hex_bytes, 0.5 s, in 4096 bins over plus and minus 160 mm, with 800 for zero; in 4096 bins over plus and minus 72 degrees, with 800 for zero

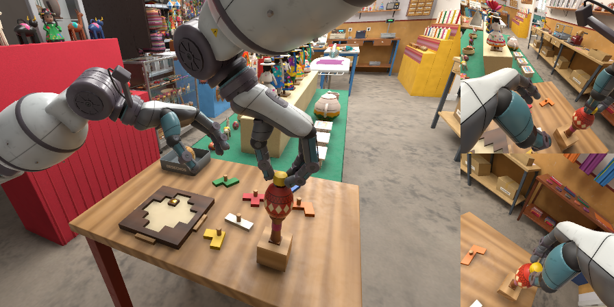R 84 245 386, -1 100 2, 95 1 -33, 18, tips 22 38 153, 34 76 154, 9 77 154. L -61 250 481, 58 71 -39, -55 0 -83, 78, tips 22 -8 154, 34 -107 155, 9 -107 155. Base. Camera 470, -2 46 89, 100 4 0

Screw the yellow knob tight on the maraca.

7F47FF806805806E35F8A800800800800800800800800800800800800800800800576800800800800800800800800800800800800
